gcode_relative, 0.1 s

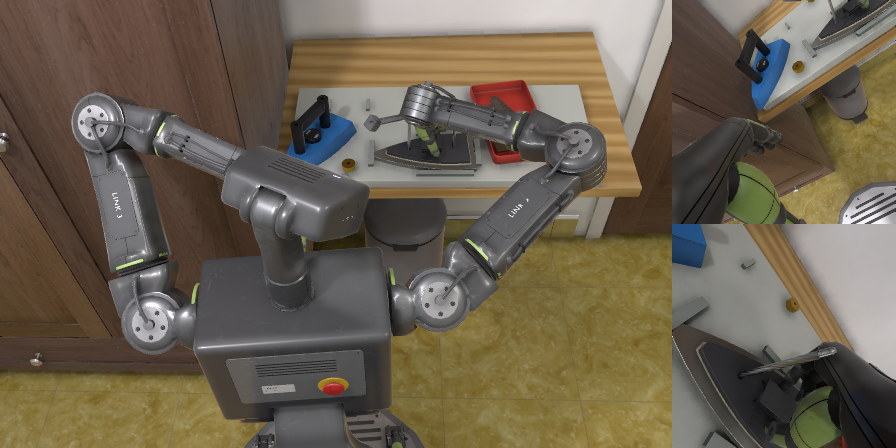R 501 -285 59, -2 -28 -96, 100 -6 0, 19, tips 15 23 124, 15 70 125, 7 43 74, -10 41 66, -22 40 59. L 230 -7 132, -12 0 -99, -99 0 12, 96, tips 15 12 123, 21 -106 124, 4 -106 125, -13 -107 122, -28 -104 102. Base. Camera -554 -100 1074, 64 3 -77, -4 -100 -7

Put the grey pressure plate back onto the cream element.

T1 G91 G1 X-0.1 Y-0.6 Z3.8 A0.0 B0.0 C0.0 S21.8
T1 M100 (thumb) 0.0 -3.5 0.0
T1 M100 (index) -0.6 3.7 0.6
